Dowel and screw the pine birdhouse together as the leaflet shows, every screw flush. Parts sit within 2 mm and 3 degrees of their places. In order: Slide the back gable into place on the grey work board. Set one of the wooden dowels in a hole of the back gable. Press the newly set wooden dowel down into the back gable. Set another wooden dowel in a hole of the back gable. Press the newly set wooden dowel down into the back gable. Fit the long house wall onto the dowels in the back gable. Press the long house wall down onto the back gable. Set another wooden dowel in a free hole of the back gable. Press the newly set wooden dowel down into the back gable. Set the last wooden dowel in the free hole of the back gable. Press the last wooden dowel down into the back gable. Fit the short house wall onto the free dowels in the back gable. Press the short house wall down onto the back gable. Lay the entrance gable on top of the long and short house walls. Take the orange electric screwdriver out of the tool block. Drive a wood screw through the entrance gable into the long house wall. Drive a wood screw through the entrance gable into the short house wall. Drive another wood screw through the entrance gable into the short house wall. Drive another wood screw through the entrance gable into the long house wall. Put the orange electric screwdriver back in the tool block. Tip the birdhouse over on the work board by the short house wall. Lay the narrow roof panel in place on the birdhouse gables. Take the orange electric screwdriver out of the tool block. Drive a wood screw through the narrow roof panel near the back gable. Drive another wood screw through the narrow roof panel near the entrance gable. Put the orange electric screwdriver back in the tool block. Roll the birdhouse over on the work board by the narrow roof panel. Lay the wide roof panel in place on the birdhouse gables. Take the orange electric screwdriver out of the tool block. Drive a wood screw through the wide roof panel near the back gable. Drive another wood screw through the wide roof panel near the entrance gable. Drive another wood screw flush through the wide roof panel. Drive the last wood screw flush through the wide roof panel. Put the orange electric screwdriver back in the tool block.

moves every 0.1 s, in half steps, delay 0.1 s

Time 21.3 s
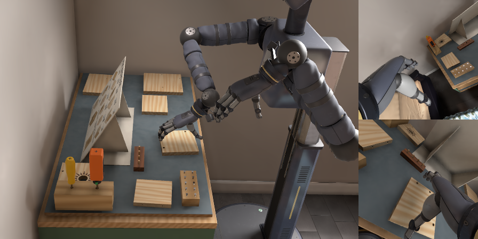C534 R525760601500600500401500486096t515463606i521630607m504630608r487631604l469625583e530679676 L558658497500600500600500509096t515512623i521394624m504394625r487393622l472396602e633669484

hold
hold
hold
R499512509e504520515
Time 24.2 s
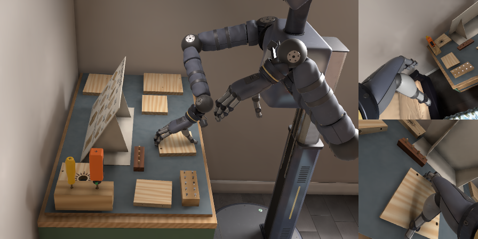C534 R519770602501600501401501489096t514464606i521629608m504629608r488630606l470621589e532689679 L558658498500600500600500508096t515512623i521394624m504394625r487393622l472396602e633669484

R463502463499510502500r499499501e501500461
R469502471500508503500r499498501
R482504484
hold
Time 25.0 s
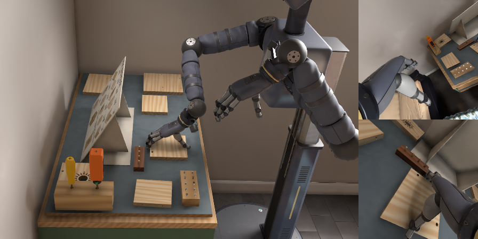C534 R513770596502600500400502494096t515464606i521629608m504629608r487628607l470621589e532689672 L558658498500600500600500508096t515512623i521394624m504394625r487393622l472396602e633669484

Ri500499500
Rt500504503
R500500500500500500500r501499501
Ri500499501
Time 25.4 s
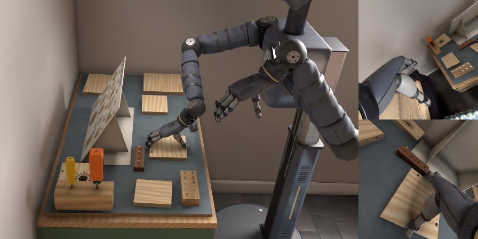C534 R513769596502600500400502494096t516465607i521629607m504629608r487628607l470621589e532689672 L558658497500600500600500509096t515512623i521394624m504394625r487393622l472396602e633669484

Ri500498502m500499501l501499501
Rr500498501
R500500500500500500500t499503502m500498501
hold
hold
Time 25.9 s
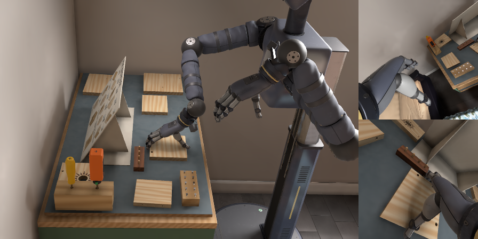C534 R513769596503600500400503494096t515465608i521629608m504629609r487628607l471620590e532689672 L558658497500600500600500508096t515512623i521394624m504394625r487393622l472396602e633669484

Rm500499501
hold
Rt500501501i500499501
Rt500501500i500499500m500500499r500499500
Rt500499499i500501499m500501499r500501499l500501499
hold
R499498502
R499494502499502504500
R499486502500502507500
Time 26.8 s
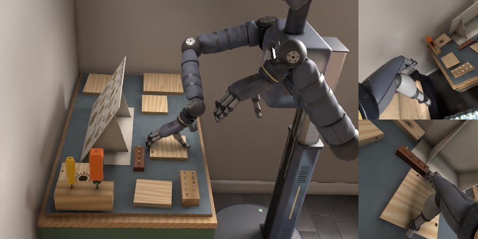C534 R513769596503600500400503494096t515464607i521629607m504629609r487628606l471621589e532689673 L558658497500600500600500508096t515512623i521394624m504394625r487393622l472396602e633669484

R499476502r500501499l500501499
R500470500r500502498l498505494
R502474501t500499500m500501500
R502482501
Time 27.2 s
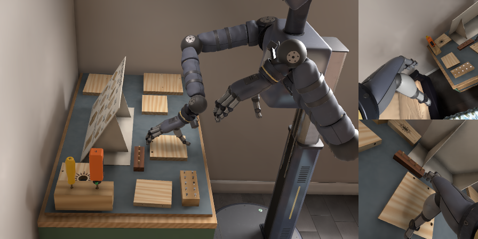C534 R513764596500600500400500495096t515464607i521629607m504629609r487630605l470623586e532687673 L558658497500600500600500508096t515512623i521394624m504394625r487393622l472396602e633669484

R500490500l500501499
hold
hold
R499480504
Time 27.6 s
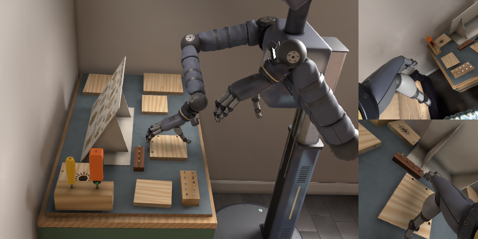C534 R513762596500600500400500495096t515463607i521629607m504630609r487630604l469625583e531686674 L558658497500600500600500508096t515512623i521394624m504394625r487393622l472396602e633669484

R496462512500498500500e493470517
R491460540500494500500e492462546
R484464573500490500500e496464581
R479464594500486500500e503458606
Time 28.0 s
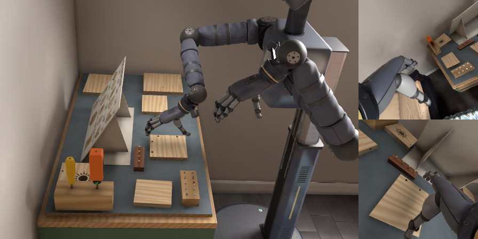C534 R511755602500600500400500491096t515463607i521629607m504630609r487630604l469625583e530681679 L558659497500600500600500508096t515512623i521394624m504394625r487393622l472396602e633669484

R477464600498484499500e512454610
R478464598500486497500
R480462596501486498500
R478462598500484500500
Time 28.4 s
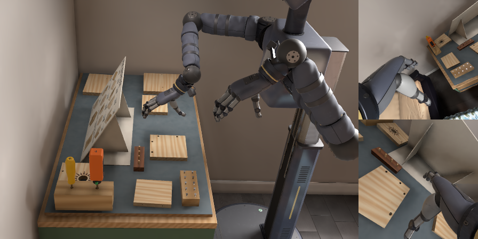C534 R506745627500600500402500479096t515463607i521629607m504630609r487630604l469625583e535670709 L558658498500600500600500508096t515512623i521394624m504394625r487393622l472396602e633669484

R477464600500486500500e551462601 Le500502500
R477464600500486500500e556462593
R478462598500486500500e563464587
R478462598501486498500
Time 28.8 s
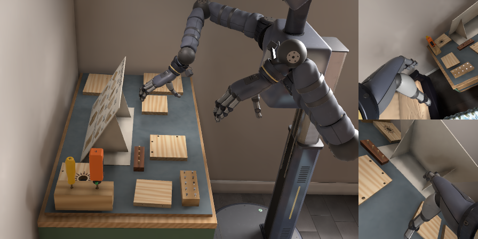C534 R502738646500600500405500469096t515463607i521629607m504630609r487630604l469625583e543663725 L558658498500600500600500508096t515512623i521394624m504394625r487393622l472396602e633669484

R477462597501486498500
R477464597500484500500
R477464597500484500500
R479466594500486500500e560488541
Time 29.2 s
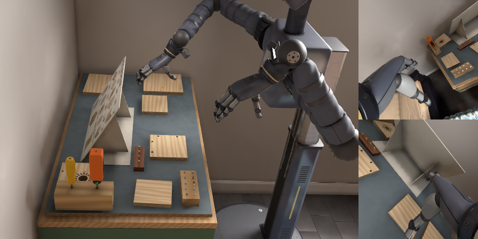C534 R496729670500600500410500457096t515463607i521629607m504630609r487630604l469625583e563658745 L558658497500600500600500508096t515512623i521394624m504394625r487393622l472396602e633669484

R481470585500488500500e549488531
R485474565502490501500e538496523
R490482547502492501500
R494492525
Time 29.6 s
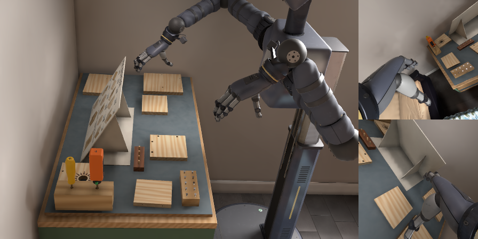C534 R493724685500600499413499451096t515463607i521629607m504630609r487630604l469625583e571656749 L558658498500600500600500508096t515512623i521394624m504394625r487393622l472396602e633669484

hold
R500500500501500498500
hold
hold
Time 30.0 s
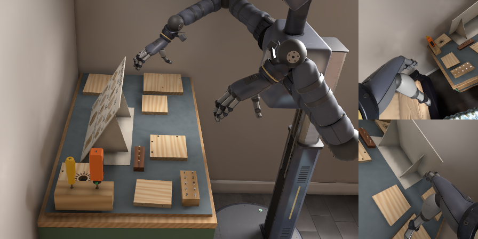C534 R492723687500600500413500450096t515463607i521629607m504630609r487630604l469625583e572657750 L558658497500600500600500508096t515512623i521394624m504394625r487393622l472396602e633669484

hold
Li499500500m500507500r500502500
Li497500500m500533494r500520501l501508504
Li495500500m501556473r501552487l503537506
Li495500500m502552456r502563458l507561486
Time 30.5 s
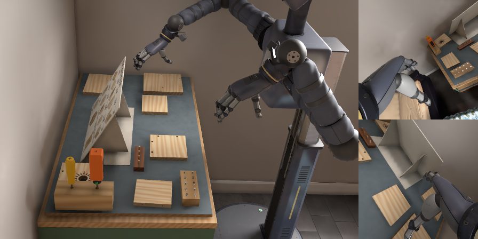C534 R492723687500600500413500450096t515463607i521629607m504630609r487630604l469625583e572657750 L558658498500600500600500508092t515512623i519394624m504414623r487405623l472400605e633669484

Lm502530460r502544447l507556457
Lm501509477r502516459l505528452
Lm501503491r501502485l501505470
Lm500501494r500500498l500499493
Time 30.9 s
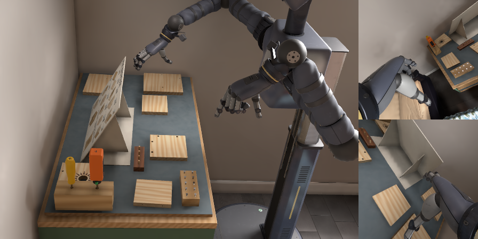C534 R492723687500600500413500450096t515463607i521629607m504630609r487630604l469625583e572657750 L558658497500600500600500509071t515512623i515395624m506456579r490460570l479462565e633669484

Lm500500496r500500498l500500498
Lr500499497
hold
Lr500500498l500500499
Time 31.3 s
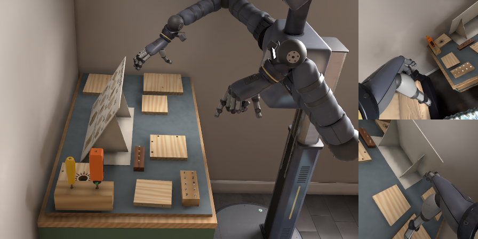C534 R492723687500600500413500450096t515463607i521629607m504630609r487630604l469625583e572657750 L558658497500600500600500508071t515512623i515395624m506457575r490460567l479461560e633669484

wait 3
L498504499
L497510498503498500500
L496514495507496500500
L495518494507496500500
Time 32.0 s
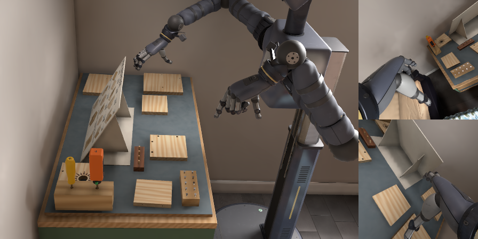C534 R492723687500600500413500450096t515463607i521629607m504630609r487630604l469625583e572657750 L557659497500600501600500509071t515512623i515395624m506457575r490460566l478461560e633669484

L494522495507496500500
L491528496510496500500e508520503
L489534495513496502500e502526504
L486538495514494501500e505528504
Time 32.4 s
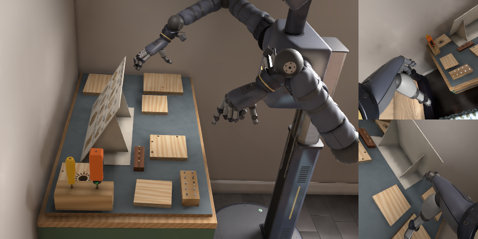C534 R492723687500600500413500450096t515463607i521629607m504630609r487630604l469625583e572657750 L556664496500600508599499512071t515512623i515395624m506457575r490460566l478461560e635672485

L485544497516494502500e511528505
L481548499519494501500e508532506
L479554502519496501500e503536507
L476560505519496501500e501540508
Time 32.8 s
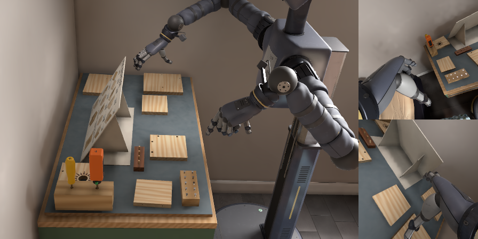C534 R492723687500600500413500450096t515463607i521629607m504630609r487630604l469625583e572656750 L551675496499598522599498517071t515512623i515395624m506457575r490460566l478461560e637681486

L474564508522494501500e500546510
L472570512522494501500e496550512
L469578512520494500500e494554515
L467586511517494497500e489560519
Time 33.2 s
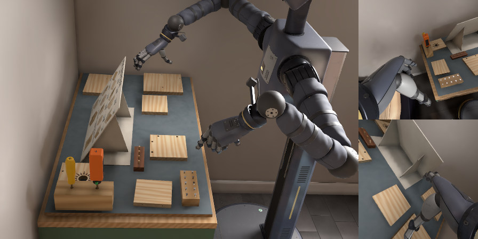C534 R492723687500600500413500450096t515463607i521629607m504630609r487630604l469625583e572657750 L546688499498593536598495519071t515512623i515395624m506457575r490460566l478461560e636688488

L466596513512494497500e484566523
L462606519511496495500e476570527
L457612528506498495500e469572532
L453612538500502493500e461572536
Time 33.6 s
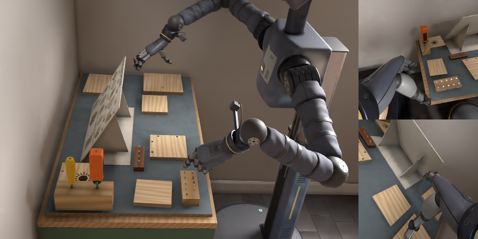C534 R492723687500600500413500450096t515463607i521629607m504630609r487630604l469625583e572656750 L537713503499589546597489522071t515512623i515395624m506457575r490460566l478461560e631706495

L450610552497506493500e452570542
L445602569496508495500e446564545
L442592584494512495500e440558545
L438578596491516496500e434550546
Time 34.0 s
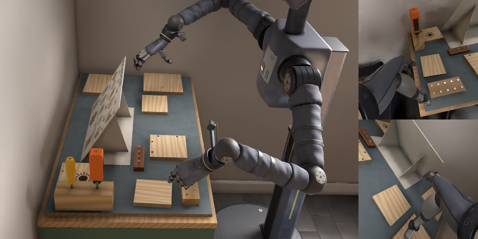C534 R492723687500600500413500450096t515463607i521629607m504630609r487630604l469625583e572656750 L526736516506589545597484517071t515512623i515395624m506457575r490460566l478461560e619721504

L437564605488520499500e432542550
L439552611486522502500e432534552
L442538614486524505500e434528551
L445526613485524507500
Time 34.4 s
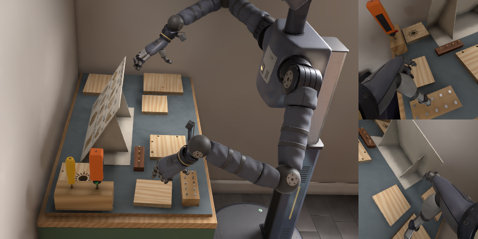C534 R492723687500600500413500450096t515463607i521629607m504630609r487630604l469625583e572656750 L512750539513593535599485503071t515512623i515395624m506457575r490460566l478461560e603728516

L451516612483524510500
L455506606482524512500
L460498600482522512500
L466492591485520511500
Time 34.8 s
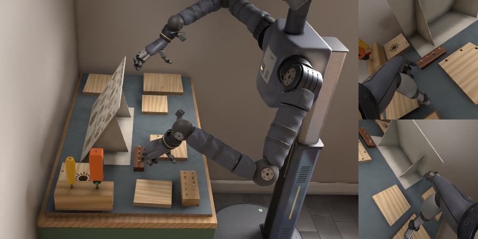C534 R492723687500600500413500450096t515463607i521629607m504630609r487630604l469625583e572656750 L502753560513597521599490487071t515512623i515395624m506457575r490460566l478461560e592730523

L472490583485518511500e454494533
L477488572486518512500e461492526
L481488563489516512500e467494525
L485488551490512510500e472494522
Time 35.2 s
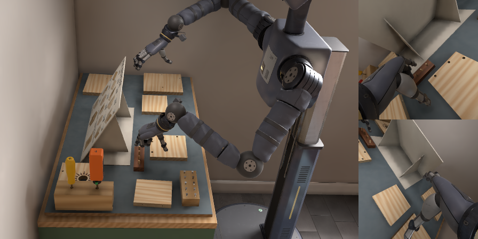C534 R492723687500600500413500450096t515463607i521629607m504630609r487630604l469625583e572656750 L495751579506599508596496474071t515512623i515395624m506457575r490460566l478461560e581729532

L489490539491510509500e478494516
L493492527494506505500
L495496516496504502500
L498498506499502502500
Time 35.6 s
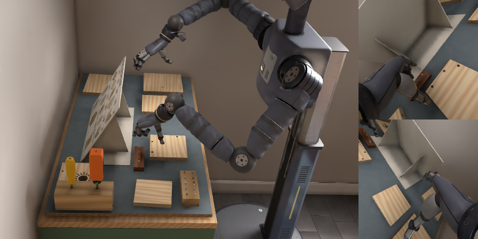C534 R492723687500600500413500450096t515463607i521629607m504630609r487630604l469625583e572657750 L492749588501600500594500467071t515512623i515395624m506457575r490460566l478461560e576728536

hold
hold
hold
hold
hold
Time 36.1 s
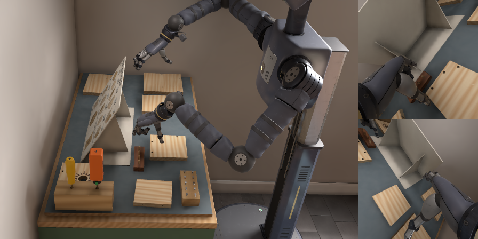C534 R492723687500600500413500450096t515463607i521629607m504630609r487630604l469625583e572657750 L492749589500600500594500466071t515512623i515395624m506457575r490460566l478461560e576728536

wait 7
L500478500t500492502i500514502
L500452500t500488502i500517502
L499426502t500490501i500516501
L497408500t500489500i500511500
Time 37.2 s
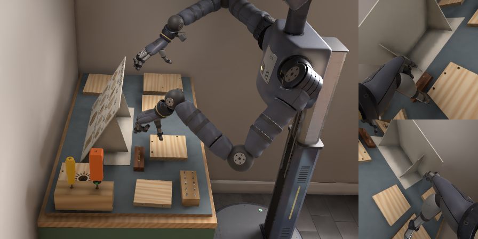C534 R492723687500600500413500450096t515463607i521629607m504630609r487630604l469625583e572657750 L492744589500600500594500466059t515506625i515406626m506457575r490460566l478461560e574727536

L496396499t500491500i500511500
L493396500t500490500i500511500
L481412499t500489500i500512500
L470442498t500491500i500512500
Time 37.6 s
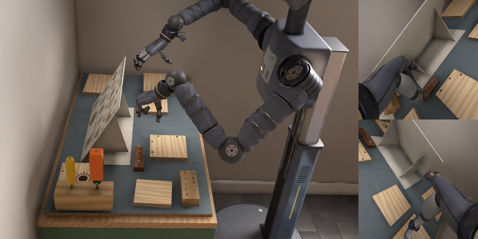C534 R492723687500600500413500450096t515463607i521629607m504630609r487630604l469625583e572657750 L491722589500600500594500466040t515494625i515420626m506457575r490460566l478461560e564718537

L471512499t500491500i500513500
L481580499t500491500i500506500
L492610497t500490500i500505500
L497610498t500489500
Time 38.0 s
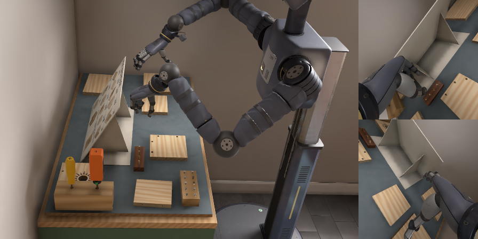C534 R492723687500600500413500450096t515463607i521629607m504630609r487630604l469625583e572657750 L485723588500600500594500466022t515483625i515434626m506457575r490460566l478461560e562717539

L498604499t500494499i501509498m500500499
L500596500t502476492i504525490m500500497r500500497l501499498
L500576500t500496499i500503499m500500499r500500499l501500500
L500554500t501484495i501511496m500500499r500500498l500500498
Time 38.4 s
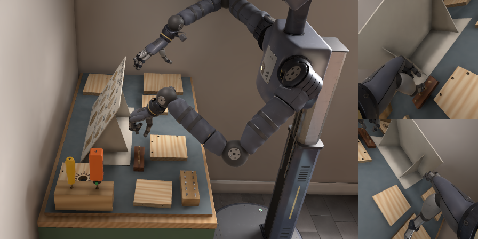C534 R492723687500600500413500450096t515463607i521629607m504630609r487630604l469625583e572657750 L485746588500600500594500466004t516470623i517444623m506457573r490460566l479461559e570725539

L500528500t499507503i498486505m500500502r500500501l500500501
Li498489503r500500501
hold
hold
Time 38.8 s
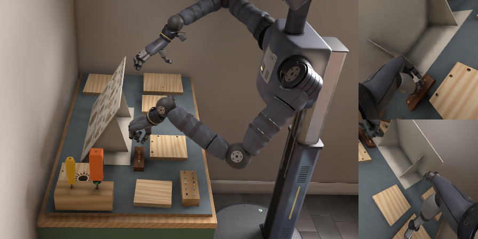C534 R492723687500600500413500450096t515463607i521629607m504630609r487630604l469625583e572657750 L485754588500600500594500466002t515466623i516441625m506456574r490460565l479461559e573727539

hold
hold
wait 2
L499516502
L498532503
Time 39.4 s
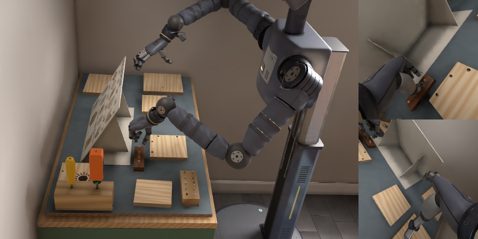C534 R492723687500600500413500450096t515463607i521629607m504630609r487630604l469625583e572657750 L484754588500600500594500466008t515470624i515437625m506456575r490460566l479461560e573728539

L498536503
L499530502
L501520498
L501506498
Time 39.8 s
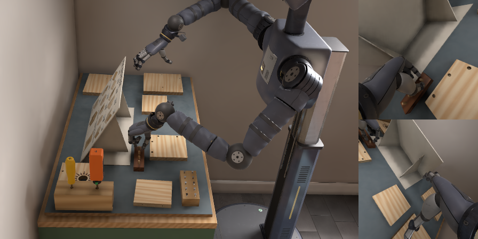C534 R492723687500600500413500450096t515463607i521629607m504630609r487630604l469625583e572657750 L484761589500600500594500466008t515470624i515437625m506456575r490460566l479461560e574729540

hold
hold
Lt500495500i501505500
hold
Lt500495500
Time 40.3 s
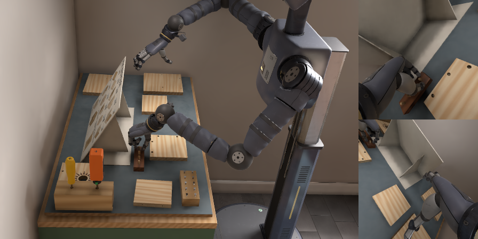C534 R492723687500600500413500450096t515463607i521629607m504630609r487630604l469625583e572657750 L484762589500600500594500466007t515469624i515437625m506456575r490460566l479461560e575729540

Lt500496500i500505500
Lt500496500i500505500
Lt500496500i500505500
Lt500499499i500502499
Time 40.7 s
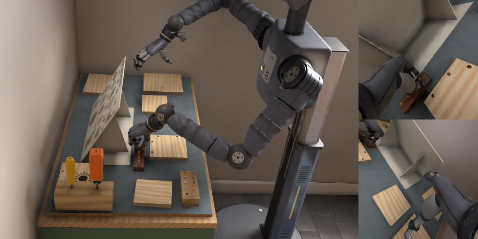C534 R492723687500600500413500450096t515463607i521629607m504630609r487630604l469625583e572657750 L484761589500600500594500466000t515464625i516443626m506456574r490460566l479461560e575729540

Lt500495498i501506498m500500499r500500499l500500499
Lt501490496i502510496m500500497r500500497l500500497
Lt501488496i502511496l501500497
Lm500500497r500500497
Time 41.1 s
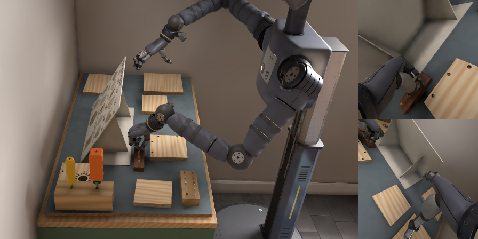C534 R492723687500600500413500450096t515463607i521629607m504630609r487630604l469625583e572657750 L484761589500600500594500466000t515463624i516444626m506456573r490460565l479461558e575729540

Lm500500497r500500497l501499498
Lm500500497l501500498
L500500500m500500497r500500497l500500498
Lm500500497r500500497l500500498
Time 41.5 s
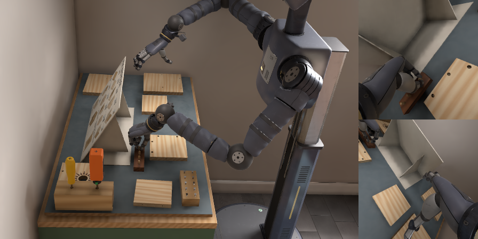C534 R492723687500600500413500450096t515463607i521629607m504630609r487630604l469625583e572657750 L484762589500600500594500466000t515463624i516445625m506456569r490460561l479460555e575729540

L500490500
L500474500m500500497r500499497l500499498
L506466505
L516466512m500500497l500499498
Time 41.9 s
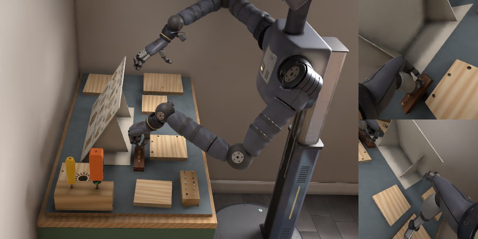C534 R492723687500600500413500450096t515463607i521629607m504630609r487630604l469625583e572657750 L484759589500600500594500466000t515463624i516445625m506456567r490460558l479460553e574729540

L531474522
L549486535t502489497m500499498r499499499l500499499
L552494538
L542496530
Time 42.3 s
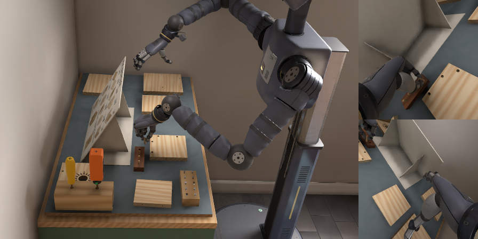C534 R492723687500600500413500450096t515463607i521629607m504630609r487630604l469625583e572657750 L491753593500600500594500466000t515463624i516445625m506456564r490459557l478459551e576730540

L528498520r500498499
L511498508
L502500501
hold
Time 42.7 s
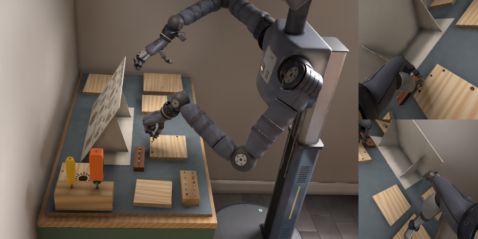C534 R492723687500600500413500450096t515463607i521629607m504630609r487630604l469625583e572657750 L497753598500600500594500466000t515462624i516445625m506455563r490457556l478458551e578732541

hold
L519498514
L542498530
L563500546
